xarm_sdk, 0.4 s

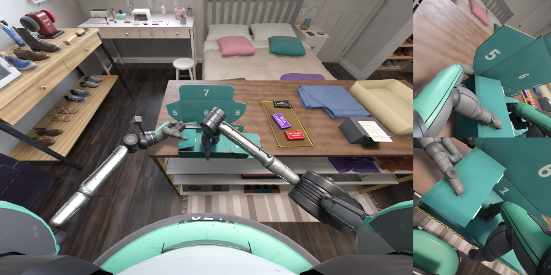R 398 -3 853, -37 -2 -93, 93 5 -37, 71, tips 15 4 125, 24 90 125, 6 90 125, -10 40 66, -21 39 59. L 479 93 889, -2 -98 -19, -97 -3 24, 96, tips 21 11 124, 23 -108 123, 7 -107 125, -10 -40 66, -21 -39 60. Base. Head 0 52. Camera 94 1 1374, 58 0 -81, 0 -100 0
right.set_servo_cartesian([397.9, -2.7, 852.8, -158.5, 0.1, 92.8])
right.set_gripper_position(631)
right.move_thumb(14.9, 4.0, 124.6)
right.move_index(23.8, 90.4, 125.4)
right.move_middle(6.2, 90.0, 124.9)
right.move_ring(-9.9, 40.1, 66.3)
right.move_little(-20.9, 38.9, 59.5)
left.set_servo_cartesian([479.5, 93.2, 888.6, 129.2, -72.2, -39.1])
left.set_gripper_position(850)
left.move_thumb(21.1, 10.8, 123.5)
left.move_index(23.2, -108.1, 123.3)
left.move_middle(6.5, -106.9, 125.3)
left.move_ring(-9.8, -40.0, 65.9)
left.move_little(-21.5, -38.7, 60.0)
base.move(0.0, 0.0, 0.0)
head.move(-0.1, 51.6)

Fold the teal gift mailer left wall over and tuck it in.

right.set_servo_cartesian([393.8, -5.5, 842.7, -156.1, 0.7, 93.0])
right.move_thumb(14.8, 4.7, 124.8)
right.move_index(24.5, 93.3, 125.4)
right.move_middle(6.2, 90.6, 125.0)
right.move_ring(-9.2, 40.2, 65.9)
right.move_little(-20.6, 38.9, 59.5)
left.set_servo_cartesian([478.5, 89.5, 881.1, 135.6, -73.9, -55.4])
left.move_thumb(13.9, 10.3, 123.3)
left.move_index(24.2, -103.1, 125.3)
left.move_middle(6.3, -106.7, 125.9)
left.move_ring(-9.7, -40.2, 66.8)
left.move_little(-21.3, -38.7, 59.9)
base.move(-0.1, 0.1, 0.0)
